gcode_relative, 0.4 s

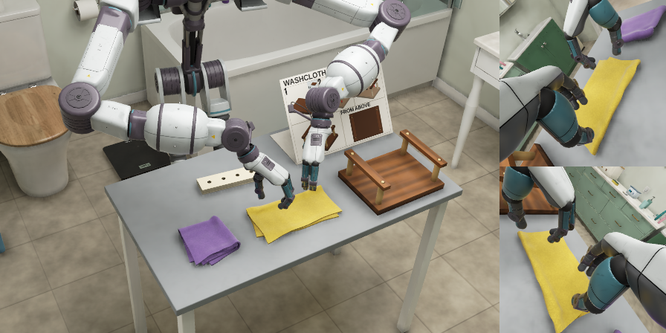R 647 61 895, -3 2 -100, 70 72 -1, 49, tips 21 23 153, 33 93 154, 9 93 155. L 590 212 892, 1 5 -100, -89 45 1, 50, tips 21 -23 153, 33 -93 155, 9 -93 154. Base. Camera 1981 -495 2221, -72 26 -64, 32 95 2

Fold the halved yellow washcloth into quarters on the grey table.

T1 G91 G1 X11.2 Y20.8 Z-3.3 A0.5 B0.7 C16.4 S49.4
T2 G91 G1 X3.6 Y-20.5 Z-3.0 A0.0 B-0.5 C-16.4 S49.6
